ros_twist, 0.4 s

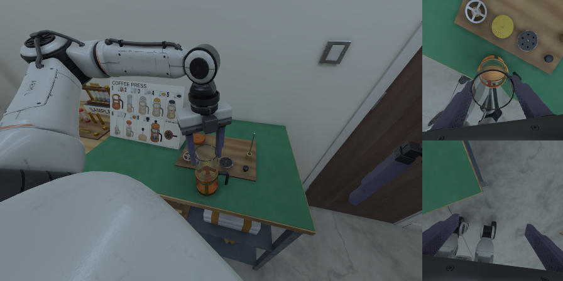R 422 -128 235, 0 0 -100, 0 -100 0, 128. L 348 272 172, 0 0 -100, 90 -43 0, 72. Base. Head 42 40. Camera 133 57 492, 57 51 -64, 67 -74 0

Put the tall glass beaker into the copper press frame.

right_twist: {linear: {x: 0.000, y: 0.000, z: 0.000}, angular: {x: 0.00, y: 0.00, z: 0.00}}
right_gripper: {position: 0.128}
left_twist: {linear: {x: 0.000, y: 0.000, z: -0.126}, angular: {x: 0.00, y: 0.00, z: 0.00}}
left_gripper: {position: 0.066}
cmd_vel: {linear: {x: 0.000, y: 0.000}, angular: {z: 0.000}}
head: {pan: 0.00, tilt: 0.00}
